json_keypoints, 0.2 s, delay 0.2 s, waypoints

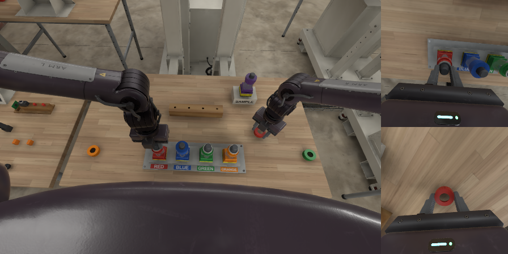R 466 -291 24, 0 0 -100, -70 -71 0, 46. L 348 136 123, 0 0 -100, 0 -100 0, 26. Base. Head 2 62. Camera 122 2 695, 47 2 -88, 4 -100 0
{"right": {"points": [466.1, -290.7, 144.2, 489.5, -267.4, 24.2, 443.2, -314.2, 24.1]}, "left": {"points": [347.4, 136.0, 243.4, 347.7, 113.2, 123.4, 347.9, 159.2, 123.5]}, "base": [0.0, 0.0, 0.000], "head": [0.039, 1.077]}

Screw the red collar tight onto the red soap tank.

{"right": {"points": [450.1, -232.5, 185.9, 464.4, -210.3, 65.9, 435.7, -254.1, 65.8]}, "left": {"points": [346.7, 136.4, 243.2, 347.7, 107.2, 123.2, 347.9, 165.0, 123.1]}, "base": [0.1, -1.0, 0.000]}
